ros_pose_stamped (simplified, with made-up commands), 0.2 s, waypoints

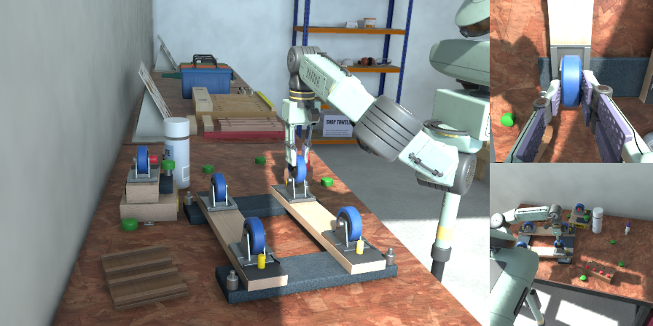R 554 -143 157, 0 0 -100, 99 17 0, 25. Base. Camera 863 976 513, -14 -94 -31, -99 14 3
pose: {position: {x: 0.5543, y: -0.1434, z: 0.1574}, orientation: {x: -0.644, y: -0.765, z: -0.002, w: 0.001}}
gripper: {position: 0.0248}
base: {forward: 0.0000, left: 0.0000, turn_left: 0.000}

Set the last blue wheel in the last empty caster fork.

pose: {position: {x: 0.5534, y: -0.1432, z: 0.1346}, orientation: {x: -0.644, y: -0.765, z: -0.002, w: 0.000}}
gripper: {position: 0.0151}
base: {forward: 0.0001, left: 0.0000, turn_left: 0.000}
